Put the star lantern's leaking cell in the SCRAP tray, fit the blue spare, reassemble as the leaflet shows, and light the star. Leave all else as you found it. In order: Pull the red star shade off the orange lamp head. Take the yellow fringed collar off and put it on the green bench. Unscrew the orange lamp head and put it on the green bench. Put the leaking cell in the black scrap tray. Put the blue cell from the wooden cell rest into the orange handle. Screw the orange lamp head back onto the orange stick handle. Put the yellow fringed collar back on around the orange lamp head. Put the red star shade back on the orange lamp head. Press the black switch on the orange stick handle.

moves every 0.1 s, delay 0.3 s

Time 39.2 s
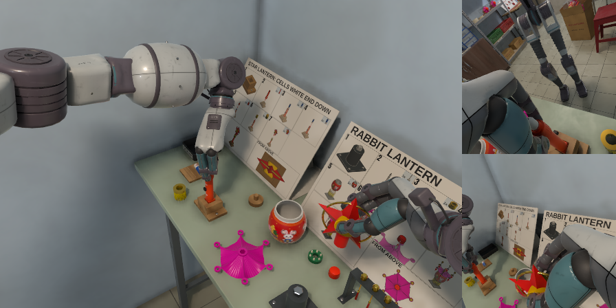C537 R556625366437570533546500589028t522532653i530580654m506580654e574607211 L489657436499600500505500600008t521463652i523422654m509446586e414576396

L499500500500449498500m500500497
L499500499500450498500e435492504
L499500498500453498500m500499498
L499500499500457498500e455483500
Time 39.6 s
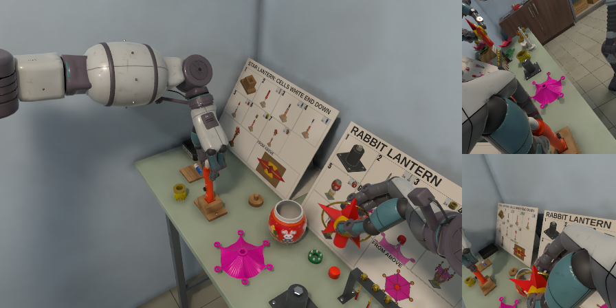C537 R556625366437570533546500589028t522532653i530580654m506580654e574607211 L489657437498600501438498578008t521463652i523422654m509446582e389576402

L499500499500463498500
L500500499501469498500
L500501498501474498500e487476501
L500500499501476499500e496466502
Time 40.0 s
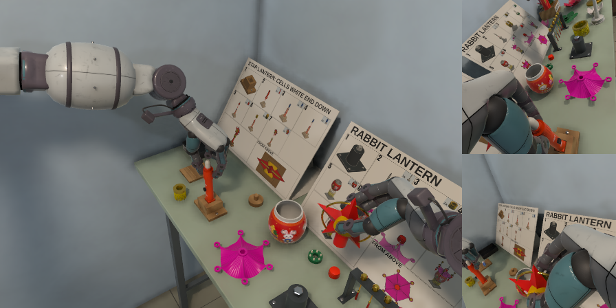C537 R556624366437570533546500589028t522532653i530580654m506580654e574607211 L489656437499600500403499525009t521463652i523422654m509445579e368571403

L500501499500476500500e506459503
L500501499500478500500e511459502
L500501499500479500500
L499501500501480500500
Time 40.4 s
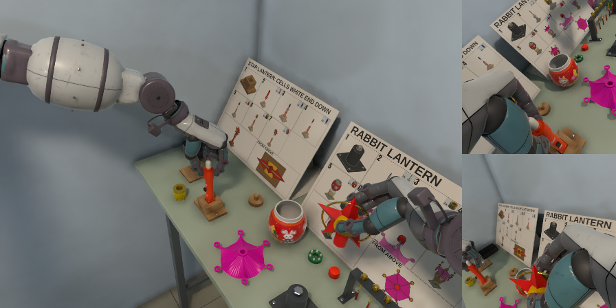C537 R556625366437570533546500589028t522532653i530580654m506580654e574607211 L489656437500600500401500488009t521463652i523422654m509445579e362561403

L499501500501480501500
L500501500501477501500
L500501500500472501500t505479494i503520494m500499499
L500501500501468500500e503515501
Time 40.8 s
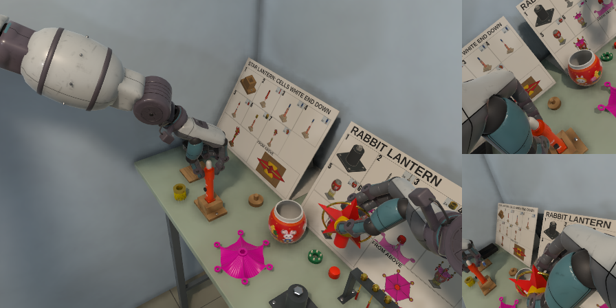C537 R556625366437570533546500589028t522532653i530580654m506580654e574607211 L489656436500600500410500456009t521463652i523422654m509445579e366547404

L500500501501463500500
L501501500501457501500e522514502
L501501500501452502500
L501501500501450502500e542511500
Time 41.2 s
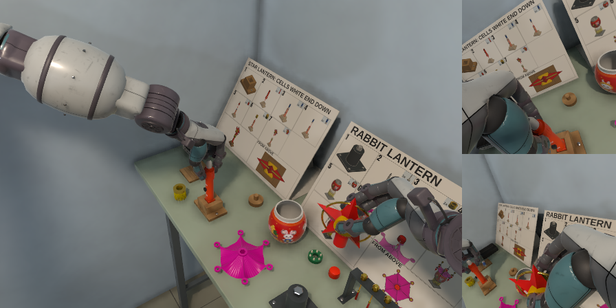C537 R556625366437570533546500589028t522532653i530580654m506580654e574607211 L488656436501600500433500426009t522462653i523422654m509444578e366551404

Rt502523494 L501501500501449502500
L501500499501449502500e550512497
L500502499500449503500
Rm501491496 L500500499500450503500e550516493
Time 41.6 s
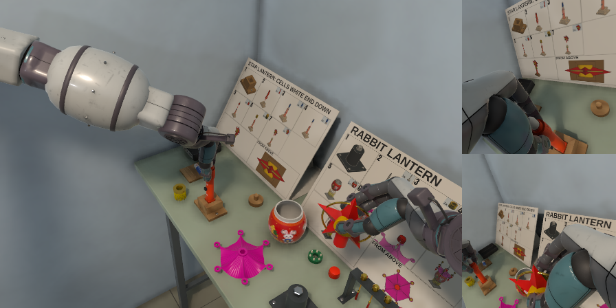C537 R556624366437570533546500589028t522532653i530580654m506580654e574606211 L489656437502600500503500400009t522462653i523422654m509444578e381558404

L500500499500453503500
L501500499500461502500
L500501499499472502500e526512493
L500501499499486502500
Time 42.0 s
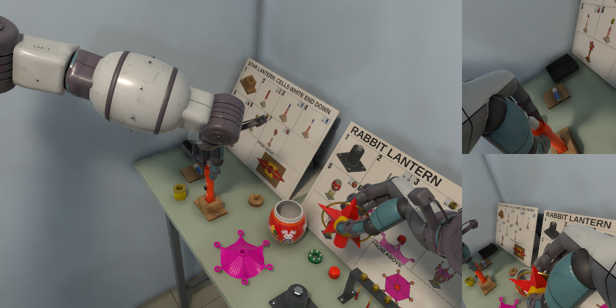C537 R556625366437571533546500589028t522531653i530580654m506580654e574607211 L489656437502600500561499421009t522462653i523422654m509444578e394563403

hold
hold
hold
Lt502485496i502515496
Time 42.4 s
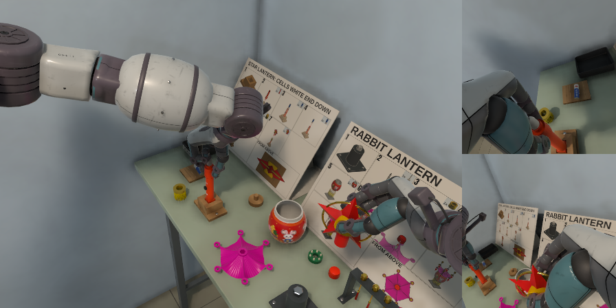C537 R556625366437571533546500589028t522531653i530580654m506579654e574606211 L489656437500600500584500445009t522462653i523422654m509444578e405567400

L500500500500501500500t501496499i501504499
Lt500501500i500499500
hold
L500501500500501500500
L500501500500503500500t500501500i500499500
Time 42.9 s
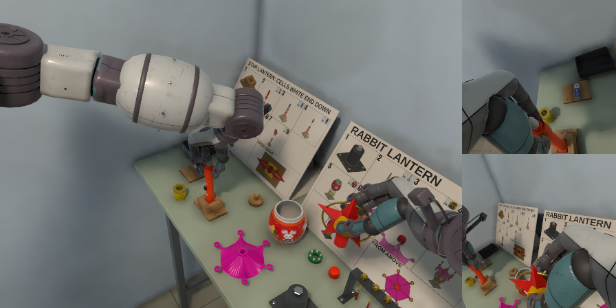C537 R556625366437570533546500589028t522531653i530580654m506579654e574607211 L489656436500600500583500444011t522463653i523421655m509444578e405567400

L500500500500512500500t500503500i499497500
L500500500500524500500t500507500i499493500m500501505
L500500500500537499500m500501507e470483508
L499500500499545499500i500497500m500500507
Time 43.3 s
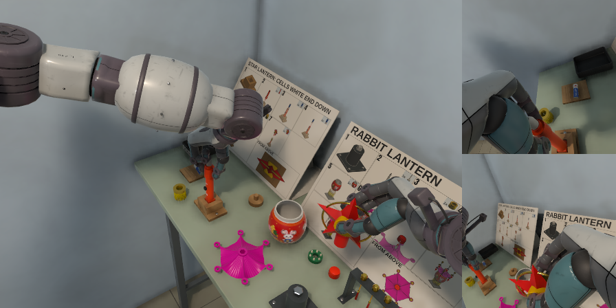C537 R556625366437570533546500589028t522531653i530580654m506579654e574607211 L489656436500600500581500442013t522465653i523419655m509444578e405567400

L498500499499550499500t499501500m500500507e455481508
L499500499500551499500m500501506
L499500500500551498500m500501505e452486503
L499500500499550498500m500500503
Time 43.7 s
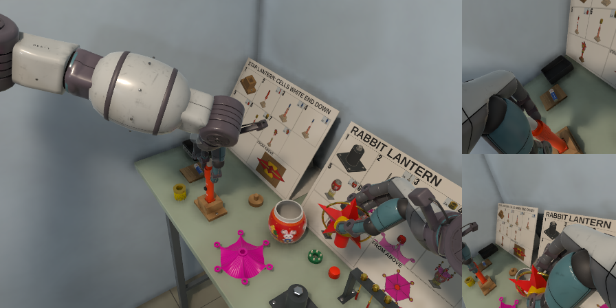C537 R556625366437570533546500589028t522531653i530580654m506579654e574607211 L489656437499600500539500408022t522471653i522413655m509445586e394562403

L499499500499550498500e456488500
L499501499498549499500
L500500500499544498500e474489499
L501498501499537498500
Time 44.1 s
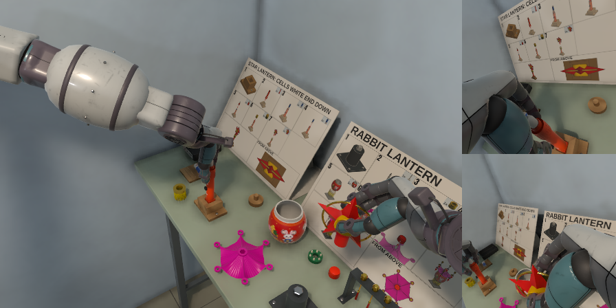C537 R556625366437570533546500589028t522531653i530580654m506579654e574607211 L489656436498600501460500408022t521471653i523413655m509445592e372555404

L500500500498533498500e499476498
L500501499498528499500
L500498501499522498500
L500501500499519499500
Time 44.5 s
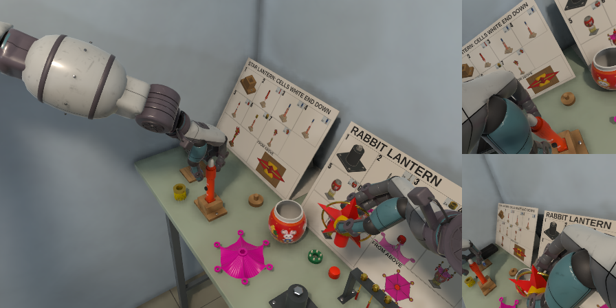C537 R556625366437571533546500589028t522531653i530580654m506579654e574607211 L489656436498600501421499439022t521471653i523413655m509445592e366551404

L500500501499519499500e495512501
L501498502499519500500e487530501
L499501500499521500500e482545500
Rt503524493m501492497 L499500500499524499500
